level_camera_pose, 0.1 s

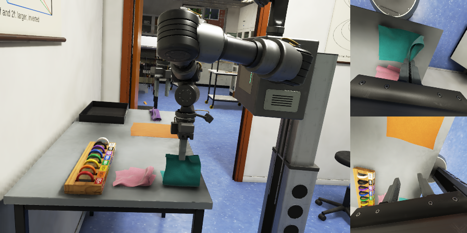R -43 222 1282, 0 100 -1, 85 0 53, 44. L 54 358 882, 0 100 -6, 8 -6 -99, 3. Base. Camera 464, 2 25 97, 100 -9 0
R489555570500600499585500553044 L514590471500600494508494401003 B500500500

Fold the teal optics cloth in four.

R489555571 L513591473501599487509487401000
